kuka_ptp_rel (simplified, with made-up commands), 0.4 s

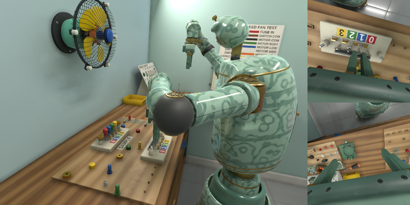R joints 148 60 -86 125 -101 141 -161, 333 -251 322, 0 0 -100, 0 100 0, 110. L joints 102 57 -88 134 124 -110 112, 397 214 79, 1 0 -100, 1 100 0, 10. Torso joints 212. Base. Camera 250 873 426, 23 -93 -30, -96 -26 6

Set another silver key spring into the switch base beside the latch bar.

L: PTP_REL {A1 -3.76, A2 0.00, A3 -0.81, A4 -0.04, A5 -5.24, A6 2.04, A7 -1.02}
L: GRIP(0.0)
